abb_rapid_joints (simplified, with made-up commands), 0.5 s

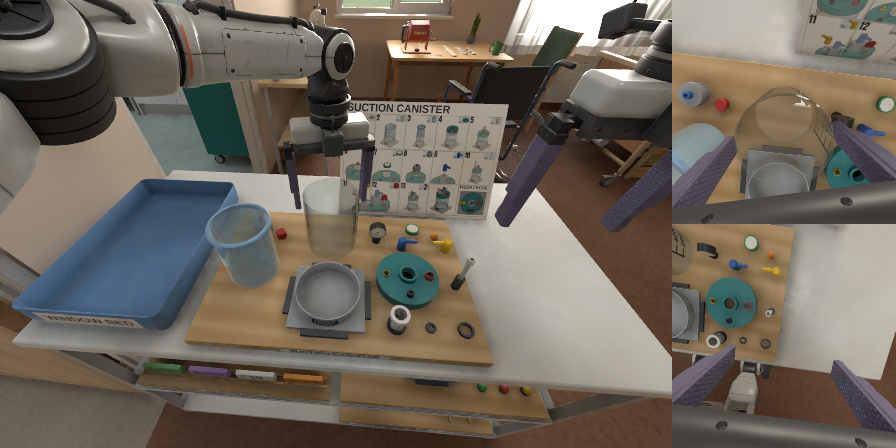R joints 119 57 -94 106 -69 105 -128, 408 -279 274, 0 0 -100, -2 -100 0, 128. L joints 111 1 -121 53 125 -81 57, 572 34 163, 0 0 -100, 24 -97 0, 128. Torso joints 333. Base. Head 3 45. Camera 151 4 504, 71 3 -71, 5 -100 0
T_ROB_R: MoveAbsJ [119.4,57.2,-94.1,105.6,-68.6,105.3,-127.9], v10, fine, tool0;
T_ROB_R: g_MoveTo 128.0;
T_ROB_L: MoveAbsJ [110.9,0.7,-120.5,52.8,125.2,-80.6,57.0], v10, fine, tool0;
T_ROB_L: g_MoveTo 128.0;
Set_torso [332.8];
Set_base [0.0,0.0,0.0];
Set_head [2.7,45.0];

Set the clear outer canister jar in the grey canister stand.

T_ROB_R: MoveAbsJ [119.4,57.2,-94.1,105.7,-68.6,105.3,-127.8], v10, fine, tool0;
T_ROB_L: MoveAbsJ [111.6,0.8,-119.7,52.4,125.2,-81.9,55.4], v20, fine, tool0;
T_ROB_L: g_MoveTo 113.4;
Set_head [2.5,44.9];
